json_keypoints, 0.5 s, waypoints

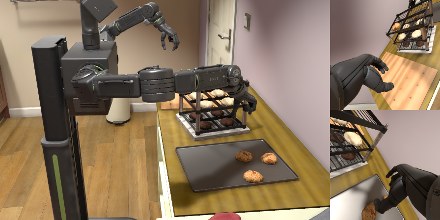R 606 -155 1007, 0 1 -100, 84 54 0, 43, tips 13 1 99, 12 77 100, 6 37 62, -8 34 55, -18 33 50. L 353 392 1128, 0 0 -100, -95 32 0, 33, tips 12 -17 105, 20 -62 105, 5 -62 105, -8 -34 55, -18 -33 50. Camera 319 -1362 1551, 0 92 -39, 100 -1 -1
{"right": {"points": [606.3, -156.3, 1127.4, 579.8, -172.6, 1007.2, 632.9, -138.1, 1007.5], "thumb": [12.9, 1.1, 99.3], "index": [12.4, 77.3, 100.4], "middle": [5.7, 36.9, 61.9], "ring": [-8.2, 34.2, 55.4], "little": [-18.1, 33.1, 50.2]}, "left": {"points": [353.0, 392.0, 1248.0, 328.2, 400.6, 1128.0, 378.2, 383.6, 1128.0], "thumb": [12.1, -16.8, 104.7], "index": [19.9, -62.1, 105.1], "middle": [5.3, -62.4, 105.2], "ring": [-8.3, -33.5, 55.2], "little": [-18.1, -32.9, 50.2]}}

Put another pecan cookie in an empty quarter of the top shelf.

{"right": {"points": [615.1, -224.9, 1023.8, 588.2, -240.7, 903.8, 642.2, -208.4, 903.9], "thumb": [12.8, 1.0, 99.3], "index": [12.4, 77.4, 100.4], "ring": [-8.2, 34.2, 54.9], "little": [-17.4, 33.4, 49.9]}, "left": {"points": [353.0, 391.7, 1247.9, 328.4, 400.2, 1127.9, 378.0, 383.3, 1128.0], "thumb": [12.3, -17.6, 104.6], "ring": [-8.4, -33.8, 55.2], "little": [-17.9, -32.9, 50.3]}}
